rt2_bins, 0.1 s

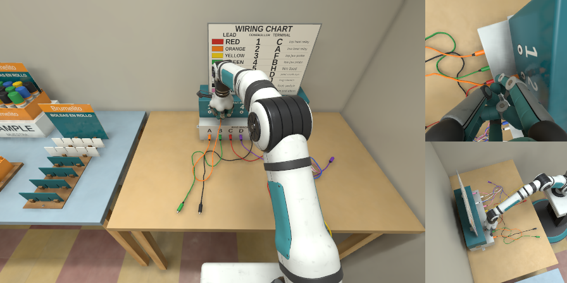R 751 150 984, 16 1 -99, 35 -94 5, 16, tips 0 25 106, 12 -6 150, 5 11 150, 5 -9 126, 23 9 79. Base. Head 0 45. Camera 25 188 1557, 71 0 -71, 0 -100 0

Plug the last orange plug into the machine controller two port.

0 129 128 128 128 128 128 223 128 128 128 128 128 128 128 128 128 128 128 128 128 128 128 128 128 128 128 128
